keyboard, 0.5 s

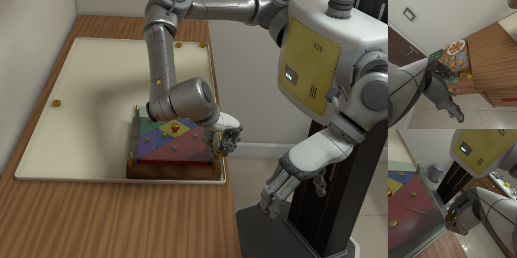R 106 718 939, -1 100 1, 83 0 56, 19, tips 16 33 134, 25 67 135, 7 68 135, -11 47 60. L 220 577 629, 0 100 0, 90 0 43, 104, tips 9 10 133, 25 -112 135, 6 -113 135, -11 -113 131. Base. Camera 810, 3 57 82, 100 -6 0

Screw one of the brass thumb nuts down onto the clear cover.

R> e47 l1 x15 thumb 0 1 0 index 0 -1 0 middle 0 -1 0
